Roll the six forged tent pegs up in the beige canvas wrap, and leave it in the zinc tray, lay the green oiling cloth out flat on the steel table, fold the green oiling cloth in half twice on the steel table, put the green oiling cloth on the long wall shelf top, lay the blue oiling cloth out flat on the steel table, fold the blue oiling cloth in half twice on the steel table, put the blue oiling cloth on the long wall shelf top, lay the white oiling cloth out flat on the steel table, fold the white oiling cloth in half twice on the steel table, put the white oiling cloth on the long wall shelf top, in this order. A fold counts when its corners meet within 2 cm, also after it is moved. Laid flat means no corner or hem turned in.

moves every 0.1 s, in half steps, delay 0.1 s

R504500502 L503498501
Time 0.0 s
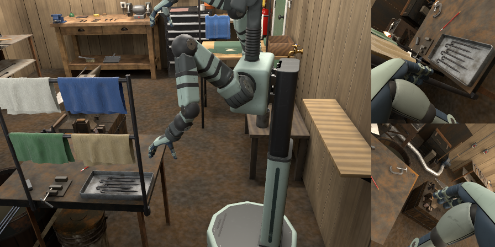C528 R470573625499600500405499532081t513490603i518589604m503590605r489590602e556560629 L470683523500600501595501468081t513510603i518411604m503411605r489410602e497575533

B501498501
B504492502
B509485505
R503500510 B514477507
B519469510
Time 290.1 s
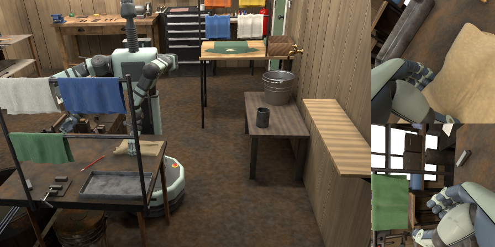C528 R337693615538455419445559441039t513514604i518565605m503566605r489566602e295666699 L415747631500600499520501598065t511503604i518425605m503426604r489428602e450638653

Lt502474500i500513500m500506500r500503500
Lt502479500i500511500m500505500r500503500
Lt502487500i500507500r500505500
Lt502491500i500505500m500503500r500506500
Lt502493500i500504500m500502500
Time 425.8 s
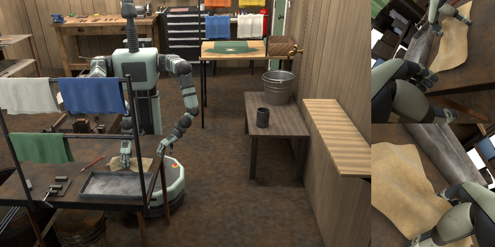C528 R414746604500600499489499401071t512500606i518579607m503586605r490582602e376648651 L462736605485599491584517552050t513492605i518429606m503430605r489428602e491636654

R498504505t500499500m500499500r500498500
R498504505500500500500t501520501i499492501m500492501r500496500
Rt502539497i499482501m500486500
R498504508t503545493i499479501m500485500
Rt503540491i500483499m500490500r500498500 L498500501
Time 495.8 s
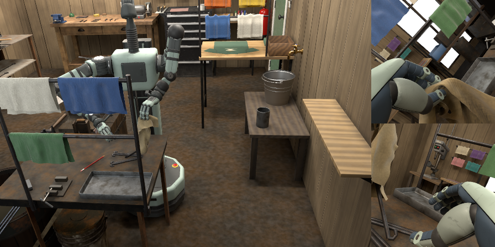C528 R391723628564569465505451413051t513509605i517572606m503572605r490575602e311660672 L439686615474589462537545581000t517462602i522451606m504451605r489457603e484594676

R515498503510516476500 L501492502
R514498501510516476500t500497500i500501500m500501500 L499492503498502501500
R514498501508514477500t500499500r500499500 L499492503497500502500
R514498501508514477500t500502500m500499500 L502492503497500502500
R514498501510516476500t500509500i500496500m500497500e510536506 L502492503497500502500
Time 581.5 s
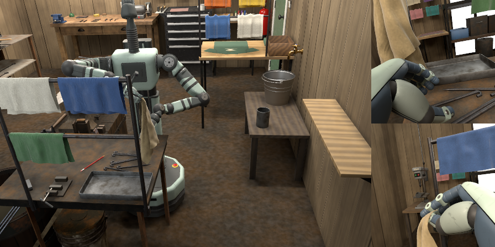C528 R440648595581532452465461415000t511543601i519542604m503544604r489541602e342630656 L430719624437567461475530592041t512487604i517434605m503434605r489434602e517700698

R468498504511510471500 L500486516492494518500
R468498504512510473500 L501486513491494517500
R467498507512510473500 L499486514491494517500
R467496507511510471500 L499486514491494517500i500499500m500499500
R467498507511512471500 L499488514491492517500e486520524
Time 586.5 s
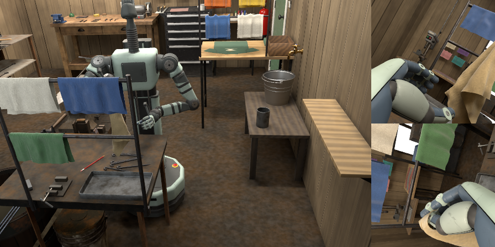C528 R400646600554473421444560442000t511543601i519542604m503544604r489541602e332684666 L429705633428500431434527570044t512489604i518433605m503432605r489432602e501716716

hold
hold
hold
hold
hold
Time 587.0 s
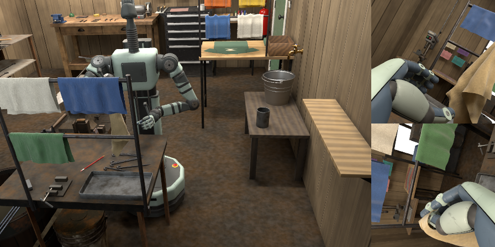C528 R400646600554473421444560442000t511543601i519542604m503544604r489541602e332684666 L429705633428500431434527570044t512489604i518433605m503432605r489432602e501716716

hold
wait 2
R501498502 L498500501502500503500
R502498503500502500500 L497500499502500508500
R502498503500504500500 L496500498503502514500
R501498502500506500500 L495498496506506519500e494504501
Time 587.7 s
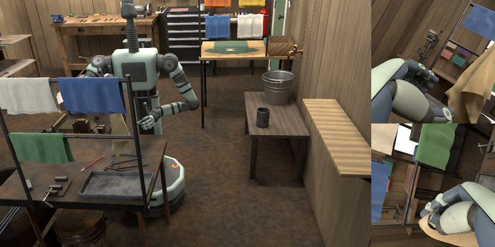C528 R401646600554473420444559442000t511543601i519542604m503544604r489541602e332683666 L429705633427498431433523570044t512489604i518433605m503432605r489432602e500716716

R503500501500506500500 L493498495509506525500
R506500503500506500500 L493498495510506529500r500501500
R506498503500508500500 L492498493510506529500
R505498502500508500500 L492498493510508529500t501500500
R504498502500508500500 L492498493510508529500
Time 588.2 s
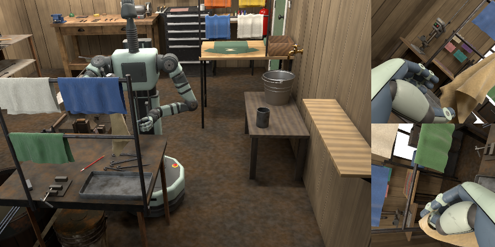C528 R401646600549473417441559446000t511543601i519542604m503544604r489541602e332679663 L427705631426487434434503575044t512489604i518433605m503432605r489432602e499717716

R504498502500508500500 L492500493510506529500t500499500
R504498502500506500500 L490500494510506529500i500501500m500501500
R504500502500506500500 L490500494510508529500i500501500m501500500
R505500502500508500500 L492498493510508529500m500501500e490502499
R506498503500508500500 L492498493510506529500r500501500
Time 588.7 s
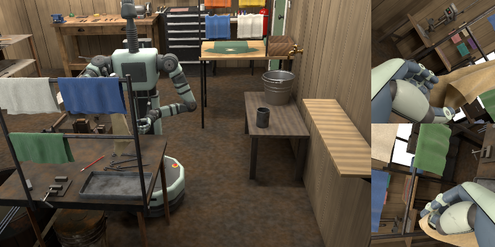C528 R402646600544473414437559450000t511543601i519542604m503544604r489541602e334675661 L425704629427472438442479578043t512488604i518433605m503433605r489433602e497718714

R506498503500506500500 L492500493511506531500
R504498502500506500500 L490500494510506529500
R504498502500508500500 L490498494510506529500t500499500i500501500m500501500
R505498502500508500500 L490498494510508529500i500501500m501500500
R505498502500506500500 L492498493509506527500t500495500i500503500m500501500
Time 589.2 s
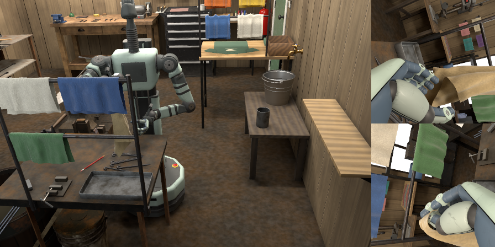C528 R404646599538473411434559454000t511543601i519542604m503544604r489541602e337672658 L422704627433459439455457578042t512488604i517434605m503434605r489433602e495718714

R504500502500506500500 L493498495507506521500t500499500i500501500
L494498497504504516500
R501498502 L497498499503502510500t500502500i500499500
R501498502499502498500
hold
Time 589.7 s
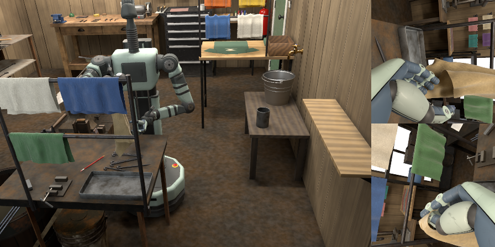C528 R404646599534473410432559457000t511543601i519542604m503544604r489541602e339671657 L421703625438450439468445577039t512486604i517435605m503434605r489433602e494719713

R499498503
hold
hold
hold
L501500502
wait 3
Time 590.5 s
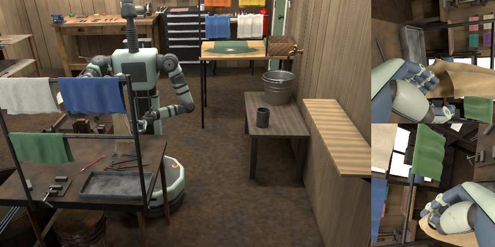C528 R404646599533473410432560457000t511543601i519542604m503544604r489541602e340671657 L421703625438450439468445577040t512487604i517435605m503434605r489433602e494718713

L497498502
L492498498
L486496492
L480494489e474506491
L475492484
L473492481
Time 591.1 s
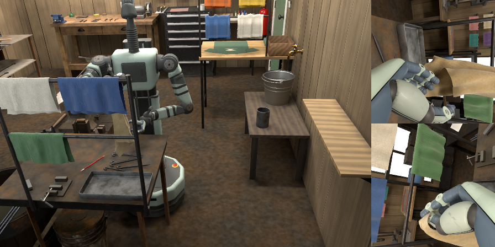C528 R404646599533473410432560457000t511543601i519542604m503544604r489541602e340671657 L418703623438450439468445577040t512487604i517435605m503435605r489433602e491719711

L477490479
L478492478
L482492476
L485492474
L487492473
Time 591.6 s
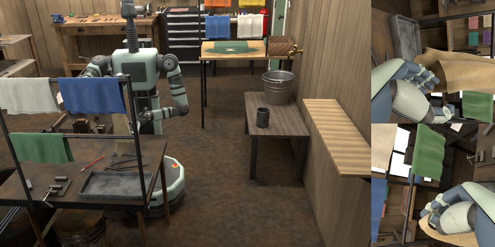C528 R404646599533473410432560457000t511543601i519542604m503544604r489541602e340671657 L412701617438450439468445577040t512487604i517435605m503435605r489433602e484720706

L490492474r500501500
L492490482
L495488491t500499500
L496486498i500501500
L497484502m500501500r500501500
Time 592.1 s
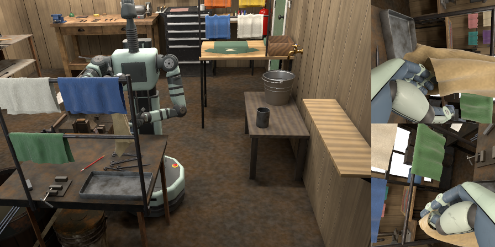C528 R404646599533473410432560457000t511543601i519542604m503544604r489541602e340671657 L409698611438450439468445577040t512487604i517435605m503435605r489434602e481719700

L500484504t500495500i500503500e494502501
L500484504t500499500i500501500m500501500
L500486504t500499500r500503500
L502490503t501492498i500505499m500503499r500506500
L502492503t500499500i500501500m500501500r500501500
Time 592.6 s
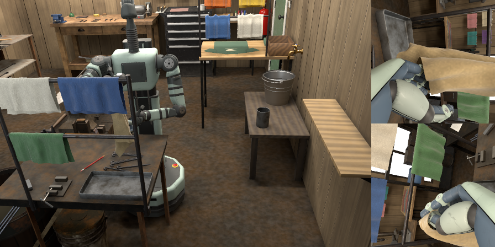C528 R404646599533473410432560457000t511543601i519542604m503544604r489541602e340671657 L409695611438450439468445577036t513484604i517437605m503436605r489436602e480719701

L504490502t500498500i500504500m500504500r500502500
Lt500498501i500504501m500504501r500504500
L503496501i500504500m500504500r500504500
Lt500496500m500501500r500505500
L501496502t500488497i500507498m500504499r500506500
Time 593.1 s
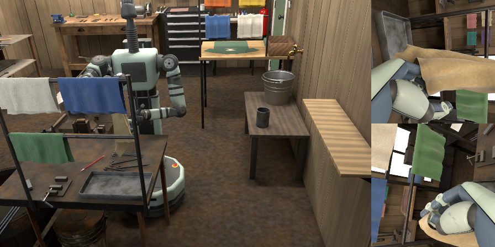C528 R404646599533473410432560457000t511543601i519542604m503544604r489541602e340671657 L409693611438450439468445577025t513479604i517443605m503441605r489442602e481719700

Lt499500500i500501500m500501500r500501500
Lt500494499i500504500m500502500r500502500
Lt500505501i500497501r500497500
Lt500504501
hold
hold
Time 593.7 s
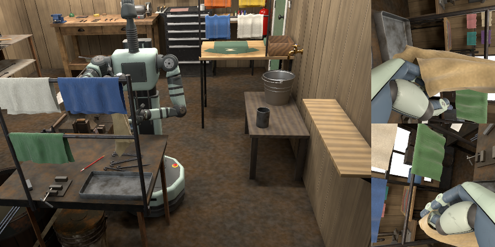C528 R404646599533473410432560457000t511543601i519542604m503544604r489541602e340671657 L409693611438450439468445577020t513476604i517444605m503443605r489444602e481719700

hold
Lt500499500i500501500r500501500
Lt500495500i500505500m500504500r500504500
Lt500494500r500505500
Lt500495500i500506500m500505500r500505500
Lt500495500i500506500m500505500r500505500
Lt500495500i500506500m500505500r500505500
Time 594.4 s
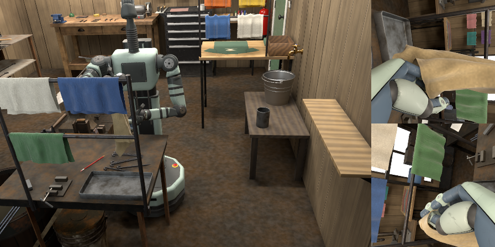C528 R404646599533473410432560457000t511543601i519542604m503544604r489541602e340671657 L409693611438450439468445577011t513472605i517449606m503448605r489448602e481719700

Lt500495500i500506500m500505500r500505500
Lt500495500i500506500m500505500r500505500
Lt500495500i500506499m500505500r500505500
Lt500495500i500507498m500505500r500505500
Lt500493499m500505500r500505500
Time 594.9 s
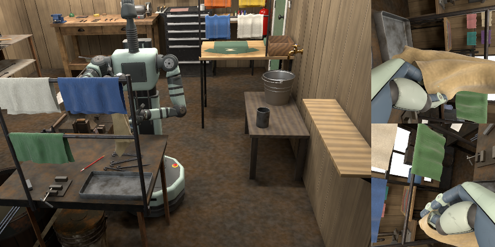C528 R404646599533473410432560457000t511543601i519542604m503544604r489541602e340671657 L409693611438450439468445577000t513467605i518456606m503456605r489456602e481719700

Lt500492499m500506500r500505500
Lt501487496i499507497m500503498
Lt503475490i498515493m501507496
Lt504464482i497521489m501511493
Lt504464482i497522489
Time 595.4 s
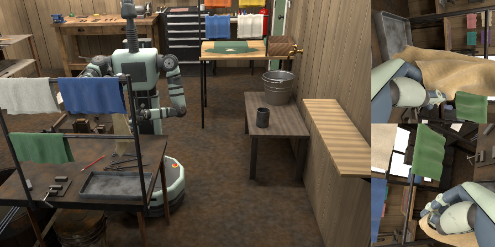C528 R404646599533473410432560457000t511543601i519542604m503544604r489541602e340671657 L409693611438450439468445577000t513464605i518457606m504458606r489462602e481719700

hold
Lt504465482
hold
Lm499511494
hold
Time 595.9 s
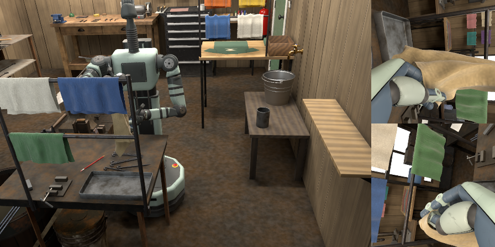C528 R404646599533473410432560457000t511543601i519542604m503544604r489541602e340671657 L409693611438450439468445577000t513464605i519457606m505459606r489462602e481719700

hold
hold
R499498503 L505498502
R495498503 L512496500501498502500
R489498501499498498500 L519492496504496502500
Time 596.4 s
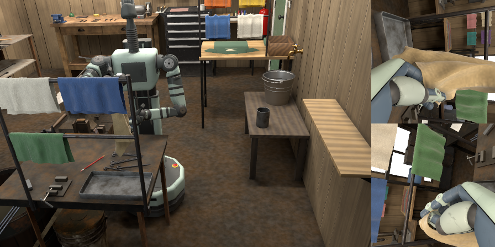C528 R404646599533473410432560457000t511543601i519542604m503544604r489541602e339671657 L411693611439450439468444577000t513463605i519457606m503461605r489462602e481719700

R487500501501496497500 L525488495505494504500
R482500501502496496500 L533484493507492505500
R479502500502496495500 L536482491507492505500
R479502500500496496500 L537480488507492505500e505498497
R481504499500496496500 L537478488508490507500
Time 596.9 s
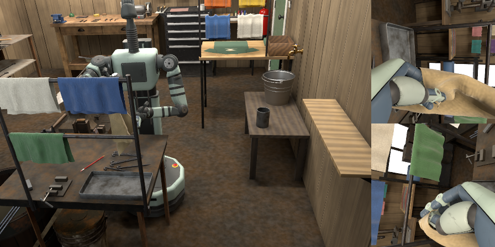C528 R400647599535473411436562455000t511543601i519542604m503544604r489541602e335673659 L418690609444452432466439572000t513463605i519457606m503461605r489462602e483718700

R483504498502496495500 L534478487508490507500e507492484
R485506497502496495500 L532476487507492505500e516486472
R486508496502496495500 L532476487507494505500e515486473
R487510498502496496500 L530474488507494505500e512488477
R487510498502496496500 L529472486505496502500e521482472
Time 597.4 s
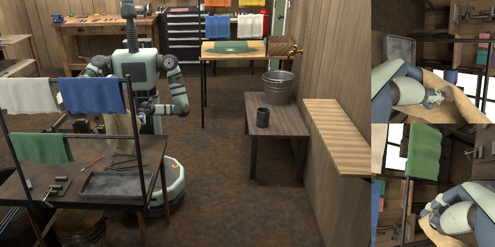C528 R395649598538472412440566454000t511543601i519542604m503544604r489541602e331677663 L427684604452455425464432564000t512463605i519457606m503461605r489462602e486716696

R487514498502496495500 L528470484504498500500e535472464
R488518495502496495500 L528470484504500500500e543464462
R490524494502496495500 L525468483504500500500e544462464
R490526494502496495500 L522468483504500500500e537466468
R490528494 L522466483504500500500e536464470
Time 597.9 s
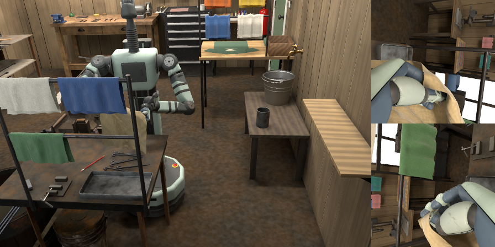C528 R392654596540472413445569453000t511543601i519542604m503544604r489541602e326679667 L434676599453458423464429561000t512463605i519457606m503461605r489462602e494709687

R492532493501496497500 L521462484503500498500e539458471
R492532493502496496500 L520462482503500498500e538456474
R495532496502496496500 L516468484504500500500e533460477
R496528498502496496500 L514472488504500500500e529464482
R496520498501498497500 L509478492e520474486
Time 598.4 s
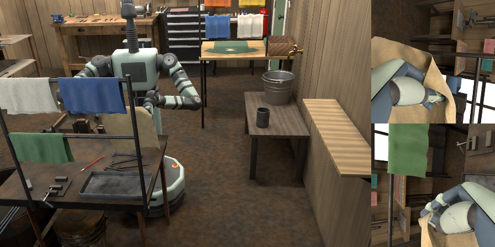C528 R390663594542472414449571452000t511543601i519542604m503544604r489541602e319673669 L439668594453461421463427558000t512463605i519457606m503461605r489462602e504698680

R497512499 L505486497e511482491
R497504499 L502494499
hold
hold
hold
